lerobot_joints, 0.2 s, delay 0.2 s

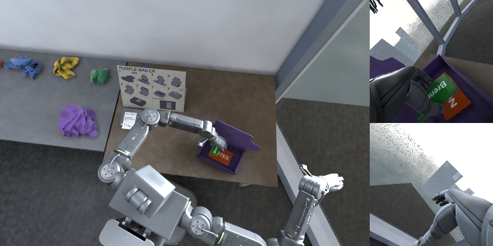R joints 110 90 -86 97 50 -82 52, 464 -618 399, 16 -21 -96, 60 -75 26, 81, tips 13 -14 101, 18 93 102, 4 93 103, -11 94 101, -23 91 84. L joints 82 5 -102 78 100 -42 -24, 469 -154 119, 0 0 -100, 1 100 0, 43, tips 13 -9 105, 18 -65 105, 3 -65 105, -11 -64 102, -23 -62 92. Torso joints 735. Base. Camera 104 -137 1374, 31 17 -94, 45 -89 -1
{"right_j1.pos": 109.8, "right_j2.pos": 90.1, "right_j3.pos": -85.9, "right_j4.pos": 96.5, "right_j5.pos": 49.8, "right_j6.pos": -82.3, "right_j7.pos": 51.6, "right_grip.pos": 100, "right_thumb_x.pos": 12.9, "right_thumb_y.pos": -14.2, "right_thumb_z.pos": 100.9, "right_index_x.pos": 17.5, "right_index_y.pos": 92.8, "right_index_z.pos": 101.9, "right_middle_x.pos": 3.5, "right_middle_y.pos": 93.1, "right_middle_z.pos": 103.3, "right_ring_x.pos": -10.5, "right_ring_y.pos": 93.9, "right_ring_z.pos": 100.7, "right_little_x.pos": -23.3, "right_little_y.pos": 91.1, "right_little_z.pos": 83.6, "left_j1.pos": 82.2, "left_j2.pos": 5.0, "left_j3.pos": -101.5, "left_j4.pos": 77.7, "left_j5.pos": 99.6, "left_j6.pos": -41.5, "left_j7.pos": -24.4, "left_grip.pos": 54, "left_thumb_x.pos": 13.3, "left_thumb_y.pos": -8.9, "left_thumb_z.pos": 104.8, "left_index_x.pos": 17.6, "left_index_y.pos": -64.6, "left_index_z.pos": 104.9, "left_middle_x.pos": 3.0, "left_middle_y.pos": -64.7, "left_middle_z.pos": 105.0, "left_ring_x.pos": -10.5, "left_ring_y.pos": -63.8, "left_ring_z.pos": 102.3, "left_little_x.pos": -23.0, "left_little_y.pos": -62.5, "left_little_z.pos": 91.7, "t1.pos": 735.4, "forward.pos": 0.0, "left.pos": 0.0, "turn_left.pos": 0.0}

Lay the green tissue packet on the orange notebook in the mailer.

{"right_j1.pos": 109.8, "right_j2.pos": 90.2, "right_j3.pos": -85.9, "right_j4.pos": 96.6, "right_j5.pos": 49.9, "right_j6.pos": -82.3, "right_j7.pos": 51.6, "right_grip.pos": 100, "right_thumb_x.pos": 12.8, "right_thumb_y.pos": -14.3, "right_thumb_z.pos": 100.8, "right_index_x.pos": 17.6, "right_index_y.pos": 93.6, "right_index_z.pos": 101.3, "right_middle_x.pos": 3.5, "right_middle_y.pos": 93.1, "right_middle_z.pos": 103.3, "right_ring_x.pos": -10.6, "right_ring_y.pos": 93.8, "right_ring_z.pos": 100.7, "right_little_x.pos": -23.7, "right_little_y.pos": 91.9, "right_little_z.pos": 83.1, "left_j1.pos": 79.4, "left_j2.pos": 4.6, "left_j3.pos": -102.3, "left_j4.pos": 76.1, "left_j5.pos": 98.3, "left_j6.pos": -40.2, "left_j7.pos": -25.8, "left_grip.pos": 35, "left_thumb_x.pos": 12.7, "left_thumb_y.pos": -19.2, "left_thumb_z.pos": 103.9, "left_index_x.pos": 17.5, "left_index_y.pos": -59.3, "left_index_z.pos": 104.2, "left_middle_x.pos": 3.4, "left_middle_y.pos": -61.7, "left_middle_z.pos": 103.8, "left_ring_x.pos": -10.2, "left_ring_y.pos": -60.8, "left_ring_z.pos": 101.4, "left_little_x.pos": -23.1, "left_little_y.pos": -62.3, "left_little_z.pos": 91.8, "t1.pos": 735.3, "forward.pos": 0.0, "left.pos": 0.1, "turn_left.pos": 0.0}
